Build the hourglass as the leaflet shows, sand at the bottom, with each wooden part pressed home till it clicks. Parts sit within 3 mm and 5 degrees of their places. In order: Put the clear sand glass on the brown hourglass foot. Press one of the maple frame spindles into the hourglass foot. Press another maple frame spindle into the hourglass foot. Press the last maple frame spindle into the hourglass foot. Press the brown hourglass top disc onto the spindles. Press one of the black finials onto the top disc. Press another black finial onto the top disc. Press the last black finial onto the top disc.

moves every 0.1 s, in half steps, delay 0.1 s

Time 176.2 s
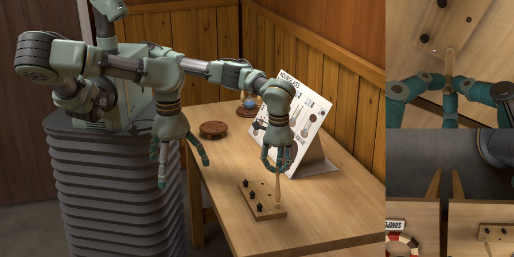C526 R480652514500600500529500596142t500418647i571541647m429541647e413573504 L554690574500600500532500595009t500511645i512493645m490495645e528637641

L497474504
L497460508500498500500
L496450518500496500500
L492446545500492500500
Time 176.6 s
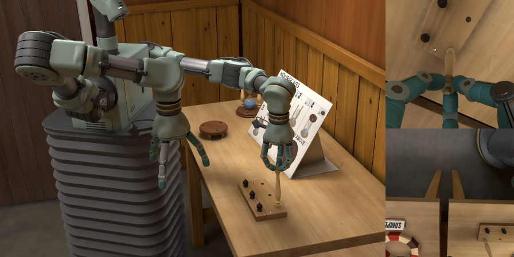C526 R480652514500600500529500596142t500418647i571541647m429541647e413573504 L554687575500600500532500595009t500511645i512493645m489495645e529634641

L487446574500488500500
L481446607500484500500m535517470
L475448627500480500500
L471450641500478500500
